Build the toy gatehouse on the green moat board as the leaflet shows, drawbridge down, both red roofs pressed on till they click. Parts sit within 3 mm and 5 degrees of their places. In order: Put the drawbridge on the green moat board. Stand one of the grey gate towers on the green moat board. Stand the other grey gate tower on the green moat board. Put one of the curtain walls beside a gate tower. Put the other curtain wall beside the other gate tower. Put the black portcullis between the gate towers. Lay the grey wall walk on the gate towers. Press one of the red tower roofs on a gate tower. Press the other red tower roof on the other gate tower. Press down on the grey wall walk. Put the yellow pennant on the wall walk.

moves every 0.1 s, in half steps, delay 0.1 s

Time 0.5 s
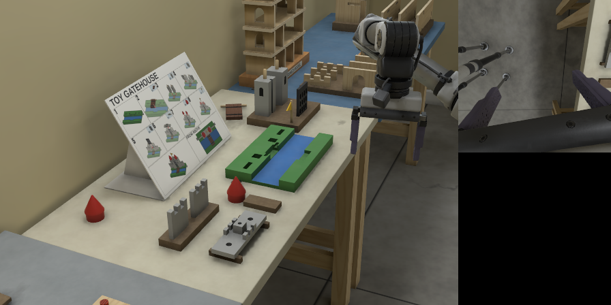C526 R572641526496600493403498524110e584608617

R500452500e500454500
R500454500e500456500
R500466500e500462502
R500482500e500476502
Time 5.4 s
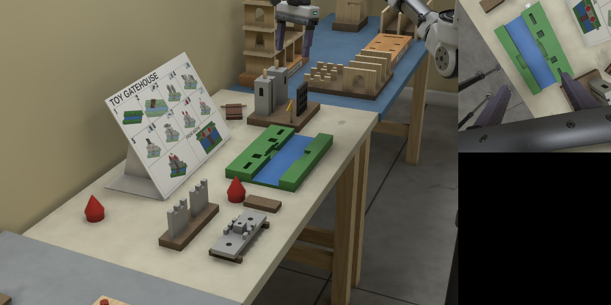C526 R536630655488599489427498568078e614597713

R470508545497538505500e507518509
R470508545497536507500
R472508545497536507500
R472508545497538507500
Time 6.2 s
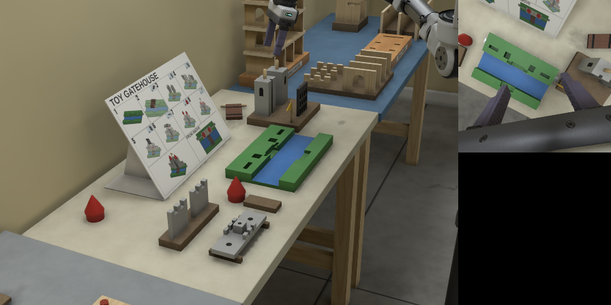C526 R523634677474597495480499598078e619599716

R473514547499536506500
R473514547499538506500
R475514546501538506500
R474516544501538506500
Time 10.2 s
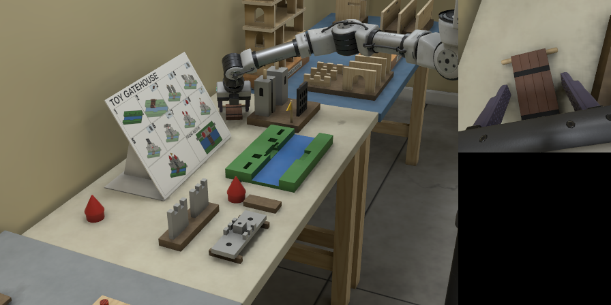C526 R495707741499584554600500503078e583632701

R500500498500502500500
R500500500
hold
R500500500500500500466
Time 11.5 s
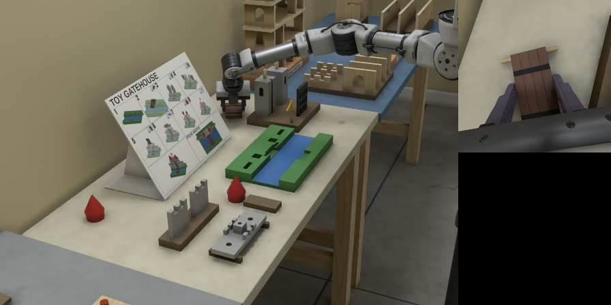C526 R494705741499584554600500502055e583632700

R466428505500492500500
R466416487500484500500
R474414463502474500500
R495428438502470500500
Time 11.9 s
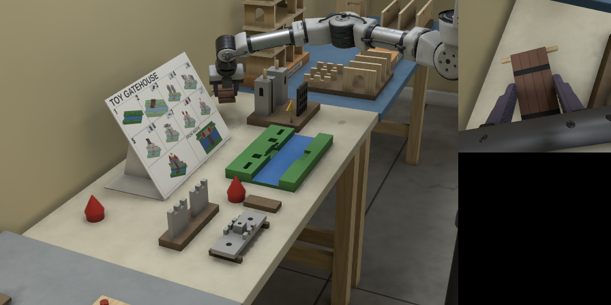C526 R488690739495584553599499511055e580626698

R516450419500468500500
R531472408500468500500
R538486405500470500500
R542498405500470498500
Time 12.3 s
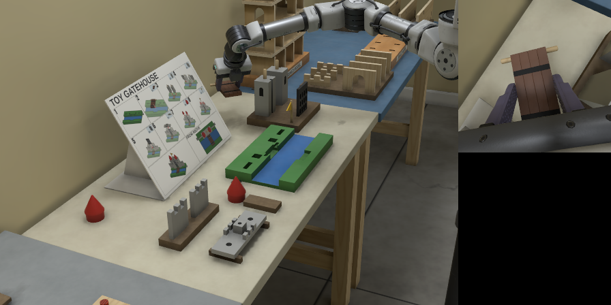C526 R492680722482584551594500534055e590615705

R544504406500468498500
R548510406500468498500
R549514408500470498500
R549518408498470498500
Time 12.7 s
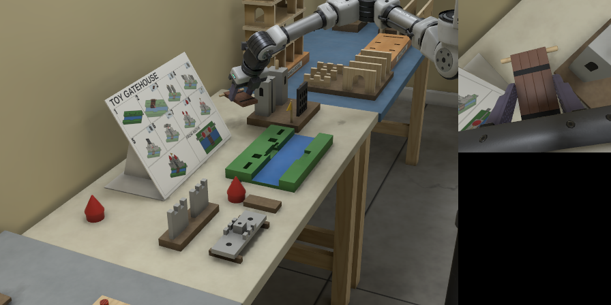C526 R500680704472584547585499553055e599610710

R551520407498468500500
R551522409500468500500
R551524411500470498500
R551526411500470498500
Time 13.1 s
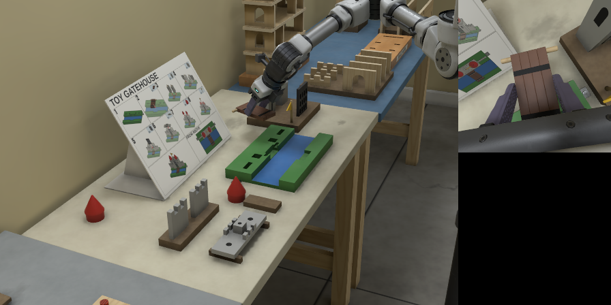C526 R513684682461584538568499573055e605609713

R551528411500468500500
R552530413500470500500
R552532415500474498500
R549532422500482498500
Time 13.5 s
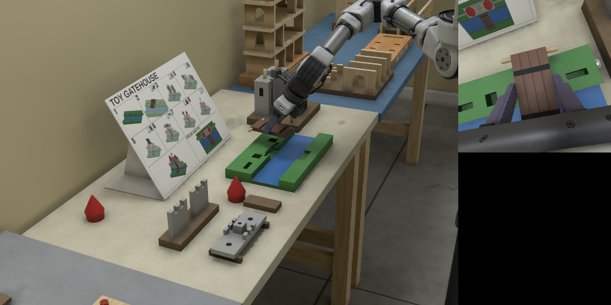C526 R524690663454584528550499586055e606611714

R542532433e470520490
R531528451500498500500e470518488
R522524468e479516493
R510514486e492510499
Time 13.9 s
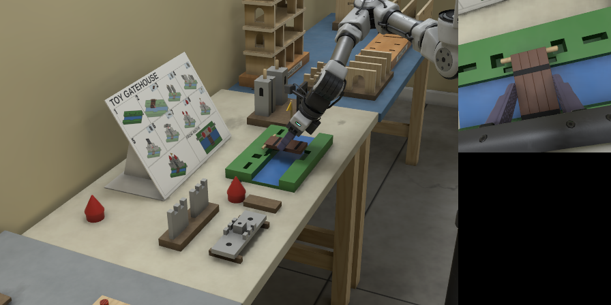C526 R532696650452584525545499589055e600615712

Re498502500
R500500500
hold
R500500500498500500500
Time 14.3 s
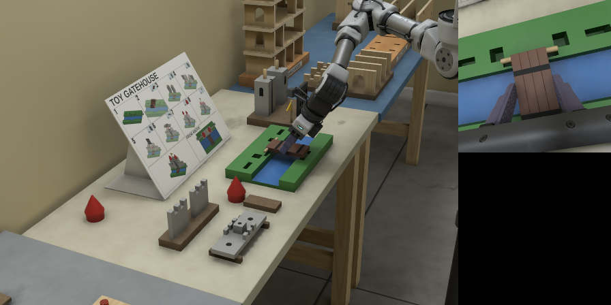C526 R533698648453584525545499589055e599617711

R502506500496500501500
R502510500494500499500
R502512498
R500512498
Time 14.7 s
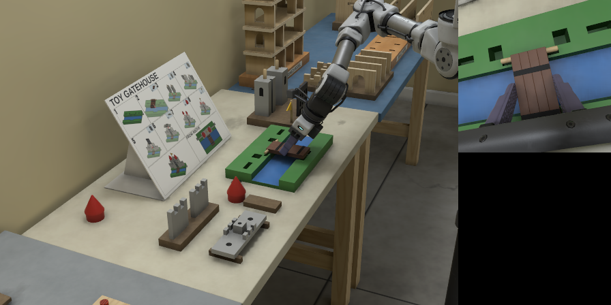C526 R534699648453585522545501589055e600618712

R500514500
R500514500
R500508500
hold
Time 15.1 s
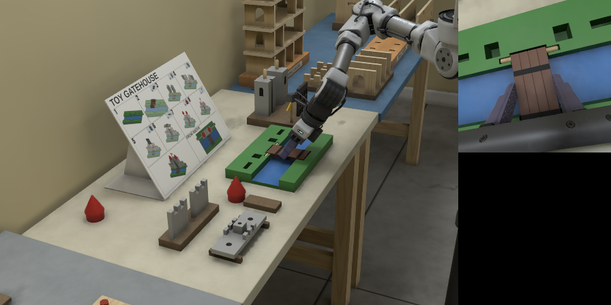C526 R534702648453585523545501589055e600620712

hold
R500502500500500500517
hold
hold
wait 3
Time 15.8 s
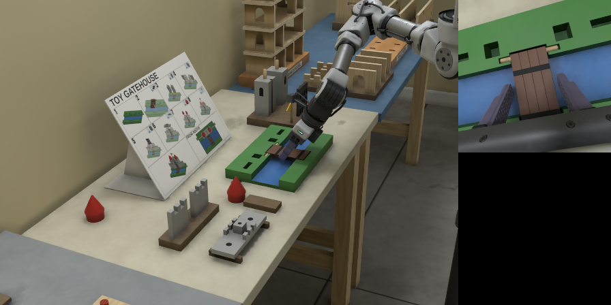C526 R534702648453585523545501589067e599620712

R500490500
R500472500
R505458517
R509450545e554452520
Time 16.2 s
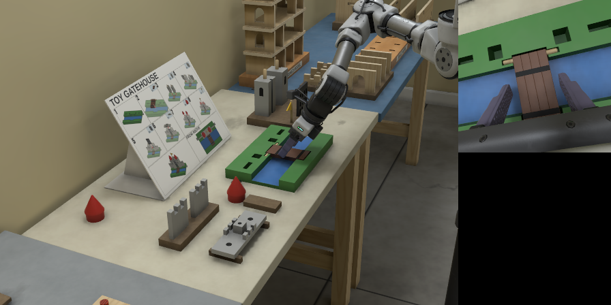C526 R534698648453585523545501589072e600619712

R513446571
R515444585
R516448593
R514450595
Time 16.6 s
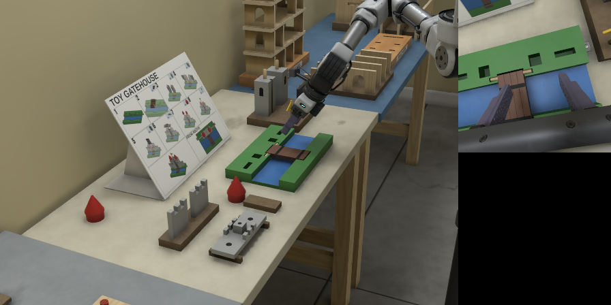C526 R536688662453585523545501589072e616608717

R513452597502500500500e596456504
R511454597e589464499
R509456598e586504505
R509458600500500498500e580516506
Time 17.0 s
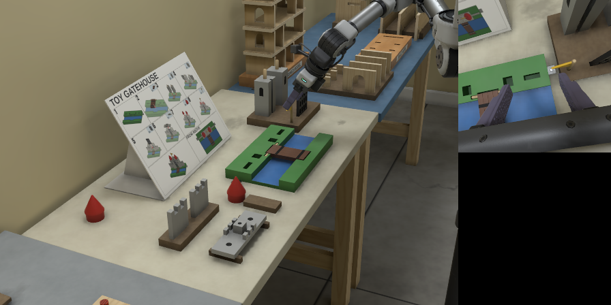C526 R539678683453585523545501589072e638600719

R507462602
R505462602502500500500
R503464603
R499468603
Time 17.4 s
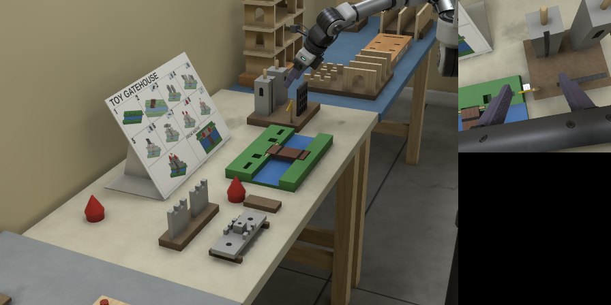C526 R540668708454586523545500589072e652601719

R496474604
R492480604
R484490606
R473502603
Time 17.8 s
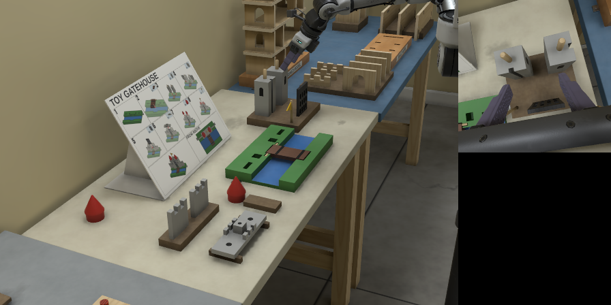C526 R539663731454586523545500589072e657602719

R465522586502500500500
R461546561
R469560535
R484564515
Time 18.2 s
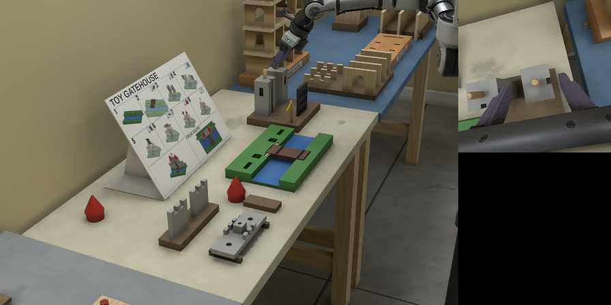C526 R532668746454586523545499589072e649609721

R496556503
R500544500
R500530498
hold
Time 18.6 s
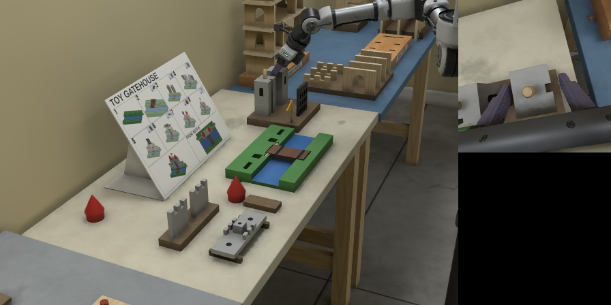C526 R530681748454586524545499589072e647615722

R500502500
hold
hold
R498502500498500500466
R498504498
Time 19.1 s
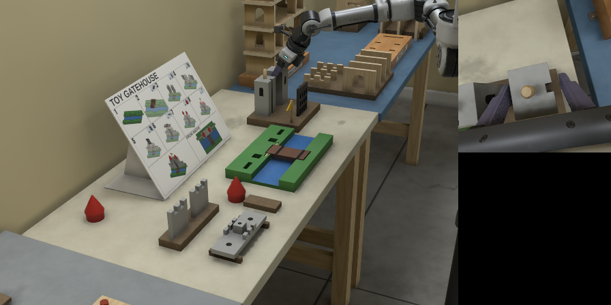C526 R530682748454586524545499589072e647616723

R498504498498500500500
hold
hold
hold
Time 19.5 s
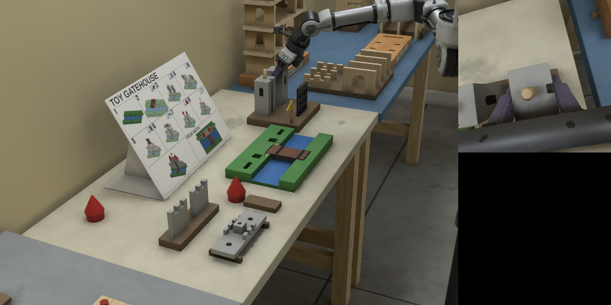C526 R530683748454586523545500589050e646617723

hold
R500496500
R500482500
R502462500
R507442495
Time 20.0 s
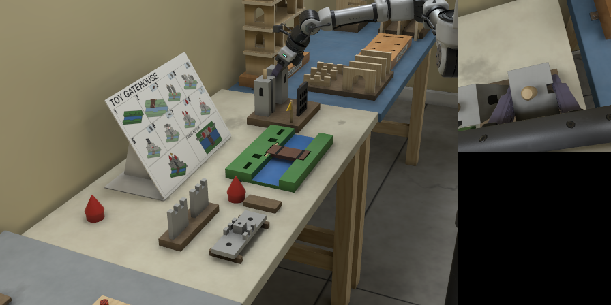C526 R530681748454586523545500589050e646616723

R515426490
R523412478500498500500
R527404466
R525404452
